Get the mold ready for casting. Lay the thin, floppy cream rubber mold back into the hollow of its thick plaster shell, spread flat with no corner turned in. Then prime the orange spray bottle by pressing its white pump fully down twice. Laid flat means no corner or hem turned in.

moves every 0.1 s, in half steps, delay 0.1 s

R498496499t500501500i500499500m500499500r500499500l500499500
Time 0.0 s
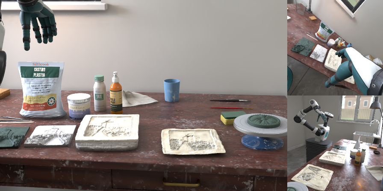C516 R422551565500600500512500599096t515488623i521606624m504606625r487607622l472604602e414548475

R507496511499506502500t500512501i500488501m500488500r500488500l500491505
R522496528498514503500t500511501i500486501l500492504
R544498554498524506500t500514501i500487501m500488500r500489500
R563500573497532508500t500513500i500488500m500488500r500488500l501489503
R575506583498536511500t500512500i500489500m500488500r500488500l500487502
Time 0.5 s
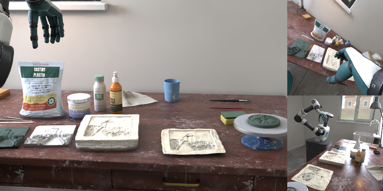C516 R430552574496600499526502597070t515504625i521588626m504591625r488591622l473591608e419545483

R580514586497538508500t500505500i500491500m500489500r500489500l500495501
R581524582497540508500t500512500i500496500m500497500l500496499
R581532577498540506500t500504500i500498500m500497500
R583538571498540506500t500501500i500498500
R583546567500540504500t501513498i500491499m500493499r500499500
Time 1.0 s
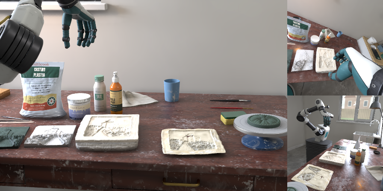C516 R448558593488599499553507585049t515516625i521580626m504581625r488581622l473582609e427542498

R584552562498538503500t500499500i500500499m500499500
R584558558499538502500i500503500
R584564551497538501500
R581568544498538499500
R581572537498538499500
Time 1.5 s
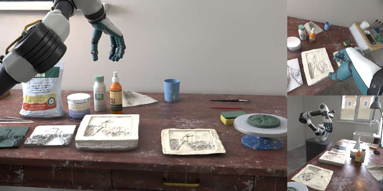C516 R471574609484599501579512560050t515515624i521580625m504579625r488580622l473582609e439547516

R581576530499538497500
R579580521498536496500
R578584516497536493500
R576584508495536492500
R575588500495534492500
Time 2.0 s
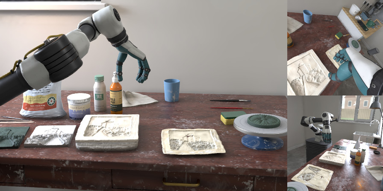C516 R491595615488599503594511533050t515514624i521580626m504580625r488580622l473582609e446556527

R574588492496534491500
R573588485496532488500
R569588477496532488500
R566588473496530488500
R556590471496524491500
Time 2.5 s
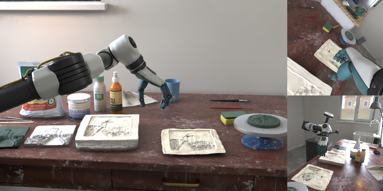C516 R510618611497600501600503506050t515514624i521580626m504580625r488580622l473582609e452568533

R540590473497514493500
R523582479
R511566486499502497500
R503542492
R498520496
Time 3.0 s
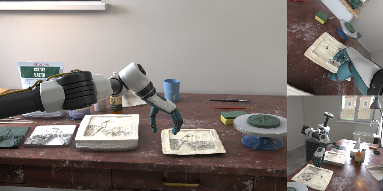C516 R517637607500600500600500499050t515514624i521580626m504580625r488580622l473582609e454579533

R495504497
R495498497
hold
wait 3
R496494495
R494492494
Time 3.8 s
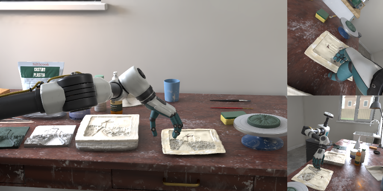C516 R517638608500600500600500499050t515514624i521580626m504580625r488580622l473582609e455579533

R494492494
hold
hold
hold
R498498496
R499502494
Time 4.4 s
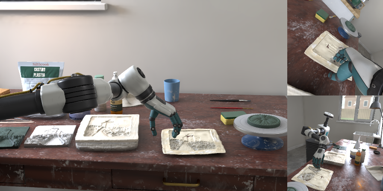C516 R517638607500600500600500499050t515514624i521580626m504580625r488580622l473582609e455580533

R502504494
R502506494
R502506494
R500508496
R499508494
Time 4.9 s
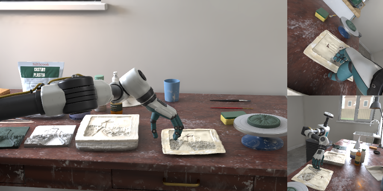C516 R518641607500600500600500499050t515514624i521580626m504580625r488580622l473582609e455581533

R498508496
R498508496
R498508496
R496506495
R495508497
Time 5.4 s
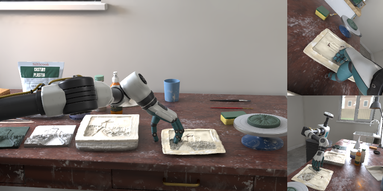C516 R518643607500600500600500499050t515514624i521580626m504580625r488580622l473582609e455582533

R495508497
R498496496
R498494496i500499500
hold
hold
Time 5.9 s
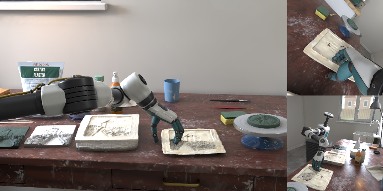C516 R518643607500600500600500499050t515514625i521579625m504579625r488580622l473582609e455581533

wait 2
R495496497t500505500i500495500m500495500r500495500l500495500
hold
Rt500505500i500495500m500495500r500495500l500495500
Rt500504500i500494500m500495500r500495500l500495500
Rt500504500i500494500m500495500r500494500l500495500
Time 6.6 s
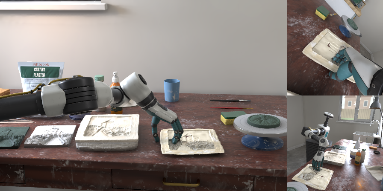C516 R518643607500600500600500499041t515519625i521575626m504575625r488575622l473577609e455581533

Rt500504500i500494500m500495500r500494500l500495500
Rt500505500i500494500m500495500r500494500l500495500
R496498495t500505500i500493500m500494500r500494500l500495500
Rt500505500i500493500m500494500r500494500l500495500
R496500495t500505499i500492499m500494499r500494500l500495500
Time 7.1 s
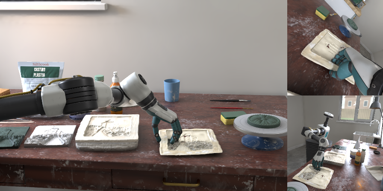C516 R518643607500600500600500499028t515525625i521568626m504568626r488565622l473568609e455582533

Rt500506499i500491499m500493499r500494500l500495500
Rt500505500i500491499r500494500l500495500
R495500497i500496499m500495500r500494500l500495500
Rt500504500m500495500r500494499l500495500
Rt500506500m500495500r500493499l500495500
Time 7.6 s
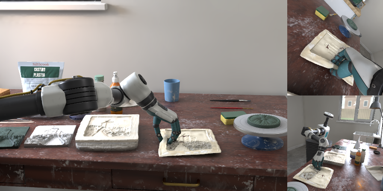C516 R518643607500600500600500499016t515530625i521564626m504560625r487557622l472561609e455582533

Rt500506500m500495500r500494499l500495500
Rt500506500m500495500r500494500l500495500
Rt500507500m500497500r500494499l500495500
Rt500507500m500500499l500495500
Rt500508499l500495500
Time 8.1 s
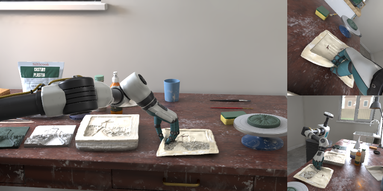C516 R518643607500600500600500499006t515537625i521561625m504556626r487550623l472553609e455582533

Rt500509499m500501500
Rr501500499l501499500
Rt502520492i499491497m500496498r501504499l501506500
Rt505536482i499481493m501489496r501501499l500504500
Rt507544474i499476490m501486494
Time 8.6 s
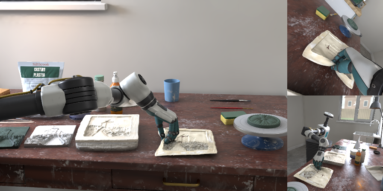C516 R518643607500600500600500499000t514543625i521560625m504557625r487551622l473550609e455582533

hold
Rm501486494
hold
hold
R496496495
R495478497
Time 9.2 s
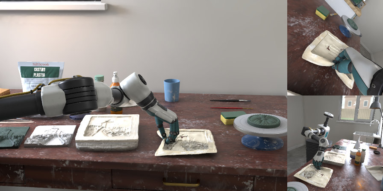C516 R518643607500600500600500499000t512545624i517559625m504556625r488551622l472553609e455582533

R490458496
R486434496
R479426496
R472420496
R466420497
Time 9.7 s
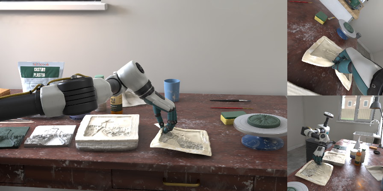C516 R514630607500600500600500499000t512545624i517559625m504556625r488551622l472553609e455580531

R464424496500498500500
R469436497
R481460497
hold
hold
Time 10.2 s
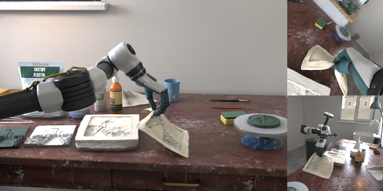C516 R509618607500600500600500500000t512545624i517559625m504556625r488551621l472553609e454576529

hold
hold
R495496497
hold
hold
hold
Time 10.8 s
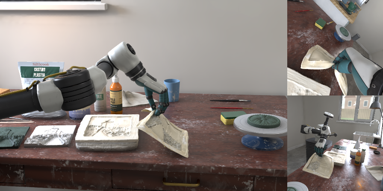C516 R509618607500600500600500500000t512545624i517559625m504556625r488551621l472553609e454576529

R498496496
hold
R493492500
R479482510501500503500
R464468523500498507500
R448456533501498510500
R439452540500498512500
R432456544501498513500
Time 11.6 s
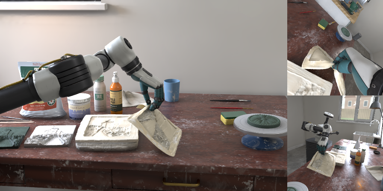C516 R501612612495600500600505501000t512545624i517559625m504556625r488551621l472553609e448560534

R430464548500498514500
R426474546500498514500
R424484542500498514500
R421498531500498514500
R423512517500498514500
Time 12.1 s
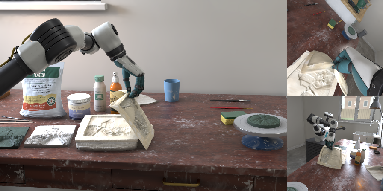C516 R483607624483599500599517502000t512546624i517559625m504556625r488551621l472553609e436543546

R425522507501498513500
R429528500501500510500
R434534499500500507500
R442538499
R448542500501500503500
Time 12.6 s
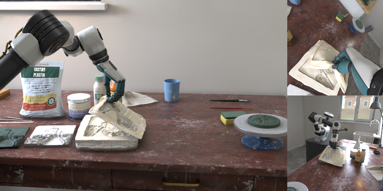C516 R466614625475597499597525503000t512546624i517559625m504556625r488551621l472553609e434541546

R453544499
R461542499
R465540499
R471538498
R475536498
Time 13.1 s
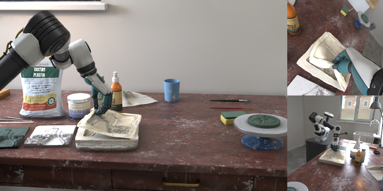C516 R456625626475597500597525503000t512546624i517559625m504556625r488551621l472553609e434542547

R479532499
R484526499
R489514498
R495502497
hold
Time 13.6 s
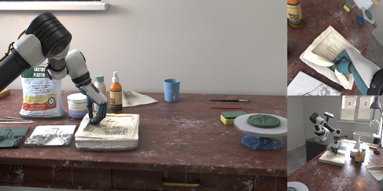C516 R452632626474597500597526503000t512546624i517559625m504556625r488551621l472553609e435543549

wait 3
R498496499
hold
R500498500
hold
R498496499
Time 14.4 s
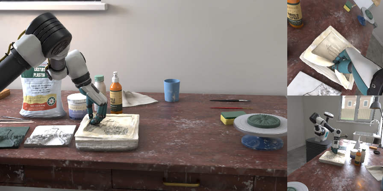C516 R452632626474597500597526503000t512546624i517559625m504556625r488551621l472553609e435543549

hold
hold
Rt507533482i502482492m500491496r499504501l500504501
Rt504506496i502497498m500505499r500510501l499512501
Rt503477501i503515500m500517500r500520501l499521500
Rt503474500i503519501m501515500r500523500l501520499
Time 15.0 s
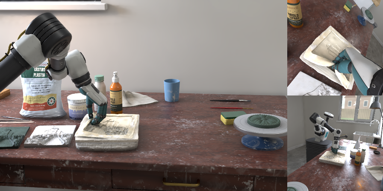C516 R452632626474597500597526503000t513544624i518559624m504559625r487558622l471561610e435543550

Rt502468499i503520501m500517500r500516499l501514499
Rt500477497i501508500m500508500r500508499l501508499
Rt500484497i500501500
Rt499498500
R497496498t499506502
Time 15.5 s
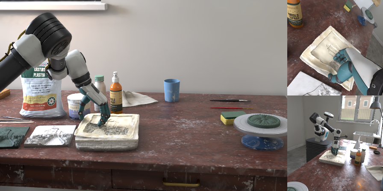C516 R452632626474597500597526503054t516509622i521579625m504577625r487577622l472580609e435543549

R494494498500500496500t500509502
R494494498500500493500t500506501
R492492497500500488500
R492494497500500488500
R491492499501500487500
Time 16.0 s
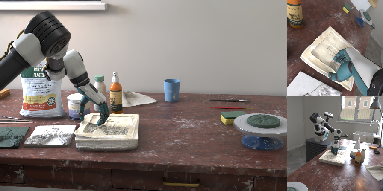C516 R451632626480598500598520503047t515516624i521578626m504578625r487577622l472580609e434542550

R491494499500500486500
R494492498500500486500
R495490497500500488500
R497488498500500488500
R497482498500500488500
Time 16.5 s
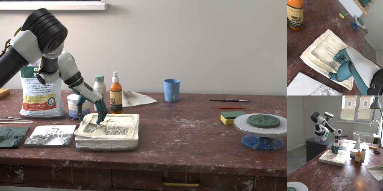C516 R451631626491600500600509503047t515516624i521578626m504578625r487577622l472580609e431540551

R498478499501500491500
R503470499500500496500
R508464498
R512460496
R514462497
